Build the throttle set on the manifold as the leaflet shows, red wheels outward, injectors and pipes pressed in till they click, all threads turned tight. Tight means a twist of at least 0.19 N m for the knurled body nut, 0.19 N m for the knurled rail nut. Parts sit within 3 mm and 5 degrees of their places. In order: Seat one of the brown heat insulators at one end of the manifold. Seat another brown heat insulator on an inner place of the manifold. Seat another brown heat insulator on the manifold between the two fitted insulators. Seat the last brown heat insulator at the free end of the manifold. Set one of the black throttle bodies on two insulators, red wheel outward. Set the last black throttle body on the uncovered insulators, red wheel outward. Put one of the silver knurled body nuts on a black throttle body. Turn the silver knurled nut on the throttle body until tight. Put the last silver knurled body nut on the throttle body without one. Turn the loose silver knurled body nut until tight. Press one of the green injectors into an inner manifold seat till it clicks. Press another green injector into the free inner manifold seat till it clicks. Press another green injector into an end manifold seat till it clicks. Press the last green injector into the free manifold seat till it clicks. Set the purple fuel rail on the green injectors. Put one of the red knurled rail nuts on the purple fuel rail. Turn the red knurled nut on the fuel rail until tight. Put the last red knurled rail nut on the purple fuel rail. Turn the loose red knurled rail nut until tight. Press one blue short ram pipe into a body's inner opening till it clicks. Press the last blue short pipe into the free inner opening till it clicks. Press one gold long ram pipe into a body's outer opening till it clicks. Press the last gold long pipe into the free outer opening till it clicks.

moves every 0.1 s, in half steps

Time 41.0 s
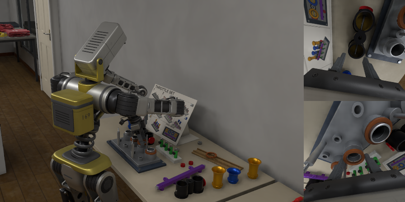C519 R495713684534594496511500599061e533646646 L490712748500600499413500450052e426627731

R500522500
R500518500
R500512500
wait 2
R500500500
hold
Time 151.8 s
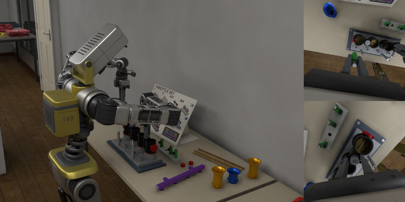C519 R499699675500600500485500401035e525641608 L462664723500600500548500412017e392609742

R501500498500384500500
R500500500500382500500
R500500500501382498500
R500500500501384498500
R500500500500384500500
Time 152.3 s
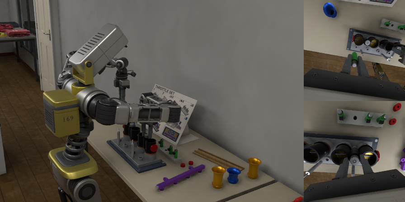C519 R499699675500600500580500440035e525638608 L462664723500600500548500412017e392609742

R500500500500382500500
R500500500500382500500
R500500500500384500500
R500500500500384500500
R500500500500382500500
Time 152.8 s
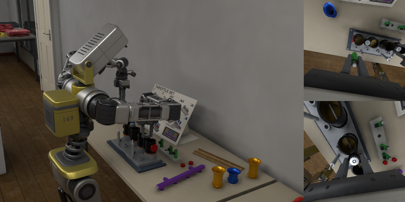C519 R499699675500600500590500543035e525635609 L462664723500600500548500412017e392609742

R500500500500382500500
R500500500500384500500
R500500500500384500500
R500498500500382500500
R500498500500382500500
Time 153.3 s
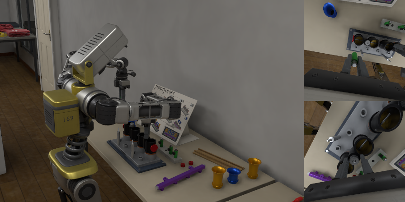C519 R499699675500600500503500600035e526634609 L462664723500600500548500412017e392609742

R500500500500384500500
R500502500500384500500
R500500500500382500500
R500500500500382500500
R500500500501384498500
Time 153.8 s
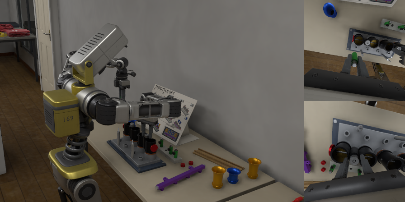C519 R499699675499600500413500549035e526632609 L462664723500600500548500412017e392609742

R500500500501392498500
R500500500500432500500
R500500500500474500500
hold
hold
